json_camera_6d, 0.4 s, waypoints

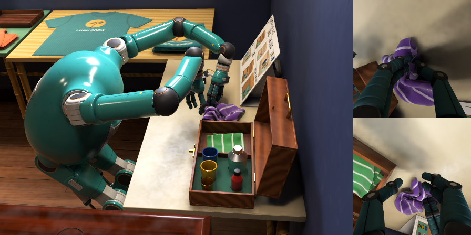R 83 -40 1682, 7 82 57, -51 -46 73, 39, tips 0 -29 145, 12 28 147, -12 28 147. L 163 -62 1806, -22 95 23, 56 -6 82, 0, tips 0 8 147, 12 -8 148, -12 -9 149. Base. Camera 1825, -6 -82 -57
{"right": {"position": [0.083, -0.040, 1.682], "rotation": [-0.860, 0.333, -0.385, -0.505, -0.462, 0.729], "gripper": 0.039, "thumb": [0.000, -0.029, 0.145], "index": [0.012, 0.028, 0.147], "middle": [-0.012, 0.028, 0.147]}, "left": {"position": [0.163, -0.062, 1.806], "rotation": [-0.795, -0.311, 0.521, 0.565, -0.064, 0.823], "gripper": 0.000, "thumb": [0.000, 0.008, 0.147], "index": [0.012, -0.008, 0.148], "middle": [-0.012, -0.009, 0.149]}, "base": [0.000, 0.000, 0.000]}

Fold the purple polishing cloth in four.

{"right": {"position": [0.083, -0.040, 1.682], "rotation": [-0.860, 0.333, -0.385, -0.505, -0.462, 0.729], "gripper": 0.040, "thumb": [0.000, -0.029, 0.145], "index": [0.012, 0.028, 0.146], "middle": [-0.012, 0.028, 0.147]}, "left": {"position": [0.162, -0.064, 1.805], "rotation": [-0.792, -0.312, 0.525, 0.570, -0.070, 0.818], "gripper": 0.000, "thumb": [0.000, -0.022, 0.129], "index": [0.012, 0.015, 0.136], "middle": [-0.012, 0.015, 0.135]}, "base": [0.000, 0.000, 0.000]}
